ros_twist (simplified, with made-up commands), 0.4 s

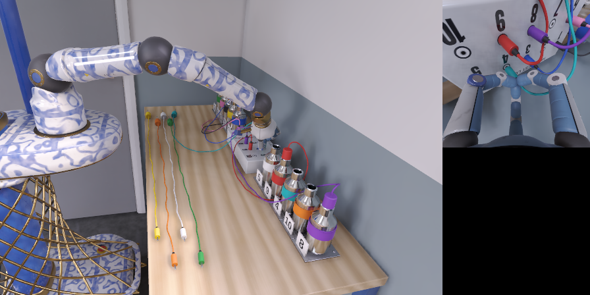R 750 -34 91, 39 52 -76, 45 62 65, 1, tips 0 -7 131, 9 4 132, -8 4 133. Base. Camera 320 -914 559, 25 85 -47, 97 -25 6

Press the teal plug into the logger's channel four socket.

twist: {linear: {x: 0.000, y: -0.001, z: -0.023}, angular: {x: 0.00, y: 0.00, z: 0.00}}
gripper: {position: 0.000}
thumb: {thumb_x: 0.000, thumb_y: 0.000, thumb_z: 0.000}
index: {index_x: -0.003, index_y: -0.001, index_z: -0.002}
middle: {middle_x: 0.003, middle_y: 0.001, middle_z: -0.002}
cmd_vel: {linear: {x: 0.000, y: 0.000}, angular: {z: 0.000}}
